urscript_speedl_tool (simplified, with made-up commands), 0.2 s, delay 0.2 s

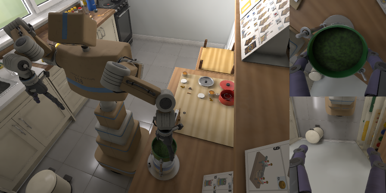R -494 565 493, 0 100 0, 95 0 -32, 126, tips 0 -74 146, 0 74 147. L 41 740 344, 0 100 0, 44 0 -90, 113, tips 0 65 147, 0 -65 148. Base. Camera 957, -5 74 67, 100 7 0

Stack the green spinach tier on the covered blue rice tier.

right: speedl(in_tool([-0.002, 0.002, 0.001, 0.00, 0.00, 0.00]), a=5)
right: rq_move(0)
right: set_thumb([0.000, 0.000, 0.000])
right: set_index([0.000, 0.000, 0.000])
left: speedl(in_tool([-0.003, 0.000, 0.151, 0.00, 0.00, 0.00]), a=5)
left: rq_move(56)
left: set_thumb([0.000, 0.000, 0.000])
left: set_index([0.000, 0.000, 0.000])
set_base([0.000, 0.000, 0.00])
